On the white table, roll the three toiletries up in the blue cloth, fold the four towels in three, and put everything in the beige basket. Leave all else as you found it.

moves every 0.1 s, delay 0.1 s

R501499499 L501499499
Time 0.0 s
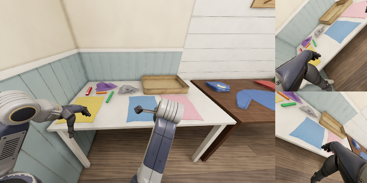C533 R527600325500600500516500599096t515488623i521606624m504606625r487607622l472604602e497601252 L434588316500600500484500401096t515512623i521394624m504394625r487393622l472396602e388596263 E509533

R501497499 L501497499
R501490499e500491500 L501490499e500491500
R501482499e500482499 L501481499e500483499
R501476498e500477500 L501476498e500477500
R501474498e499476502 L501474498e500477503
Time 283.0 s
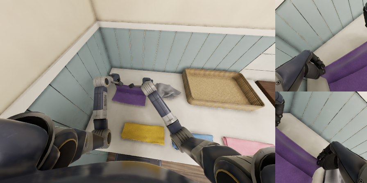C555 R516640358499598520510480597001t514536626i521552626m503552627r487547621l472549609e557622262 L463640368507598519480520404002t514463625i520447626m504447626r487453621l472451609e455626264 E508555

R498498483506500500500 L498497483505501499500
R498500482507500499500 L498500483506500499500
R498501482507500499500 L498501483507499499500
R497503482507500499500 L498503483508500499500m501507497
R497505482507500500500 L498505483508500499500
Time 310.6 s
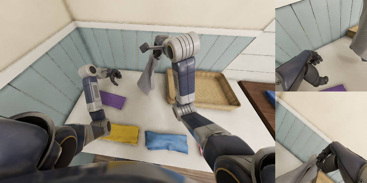C555 R527564356494590543494457590000t516533624i523548625m505549625r488547622l472549609e558599291 L468622360538592496478505402055t515489624i521418625m504419625r488418622l472416609e453622276 E508555

R504480491502487501500 L505487495496499489500
R504484491502486501500 L506488495496499488500
R504488491501486501500 L506490496497499488500
R504494493501487500500 L507491496497499490500
R504498494501487500500 L507492496498499492500
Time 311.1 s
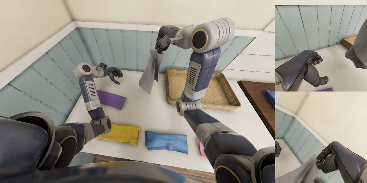C555 R528554352481588543470454583000t516534624i523548625m505548625r488547622l472549609e563595294 L472614357559580490481502402055t515489624i521418625m504419625r488418622l472416609e454621279 E508555

R504499495501486501500m500496499 L507493497499499493500
R504499495500486501500 L508493497499500494500
R504500495500487501500 L508493497499500494500
R503500495500487501500 L508493497499499494500
R503499495500486500500 L508494496499500494500
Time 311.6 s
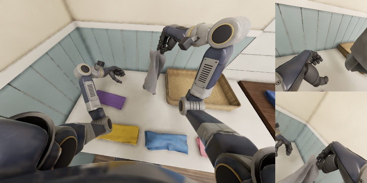C555 R530554349471588538452452573000t516533624i523548625m504548625r488547622l472549609e565595293 L476610356568572489483501402055t515489624i521418625m504419625r488418622l472416609e454621278 E508555

R504499496501486500500 L508494496498500494500
R504500496501487501500m500497498 L508495497498499494500
R503500496500487501500 L508495497499499494500
R503499497500487501500 L508495497499500493500
R503499497500486500500e507494503 L509496497499500493500
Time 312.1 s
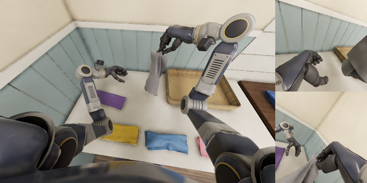C555 R531554347461587530434451558000t516534624i523548625m504547625r488547622l472549609e567594294 L481607355576564488484500401055t515489624i521418625m504419625r488418622l472416609e456622276 E508555

R503499497500486500500e512493502 L509497497499500494500
R503499497500487501500e515493501 L509497497499500494500
R503500498500488501500e516493500 L508498498499500494500
R503499498500489500500e514492500 L507499498499499495500
R502499498501492500500 L506499498500499496500
